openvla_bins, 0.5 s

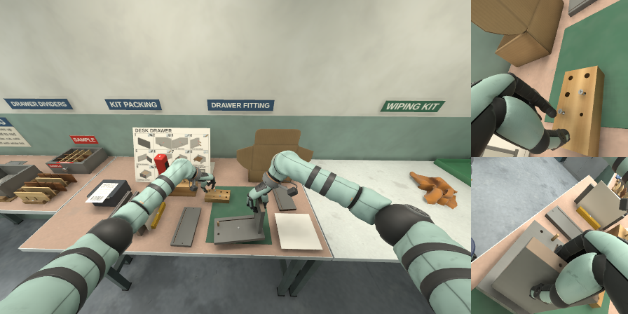R 83 191 574, 11 87 47, -99 12 2, 9, tips 12 25 105, 18 46 104, 4 47 103. L -125 153 748, 1 81 58, -75 39 -54, 10, tips 13 -23 104, 12 -56 106, 6 -36 62. Base. Camera 631, 0 -81 -59

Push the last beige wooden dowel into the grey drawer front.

128 128 128 128 128 128 0 128 128 128 128 128 128 128 128 128 123 120 142 127 124 125 33 128 128 128 128 128 128 128 128 128 128 128 128
